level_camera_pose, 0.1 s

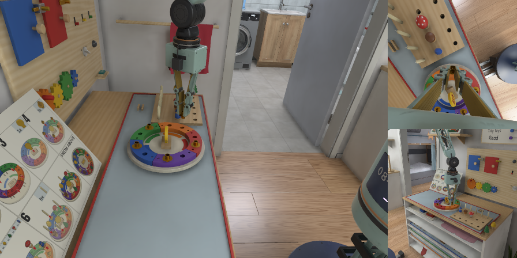R -12 443 861, 0 100 2, 85 1 -53, 14. Base. Camera 557, 3 52 85, 100 -6 0
R497611465500600502585501447014 B500500500

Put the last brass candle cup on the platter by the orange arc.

R496612460500600500585500447008
